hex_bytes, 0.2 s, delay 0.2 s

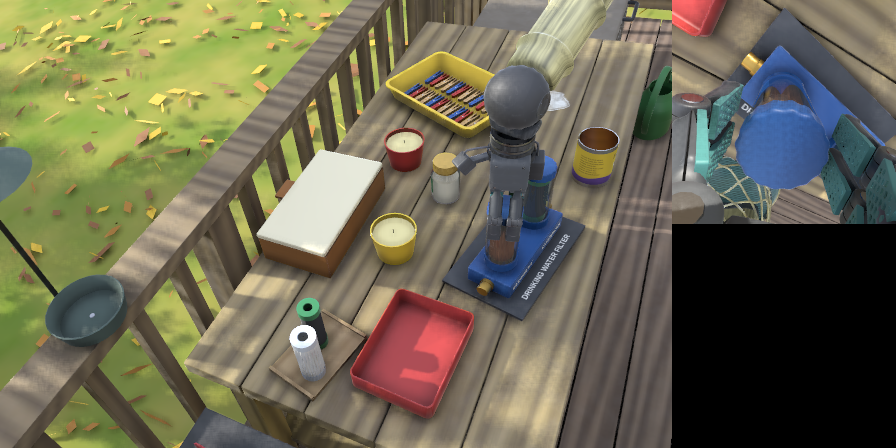R 180 724 688, -1 100 0, 24 0 97, 73. Base. Camera 889, -10 71 69, 99 14 0

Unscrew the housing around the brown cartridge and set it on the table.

7F87FA8058027FCA3559B800800800
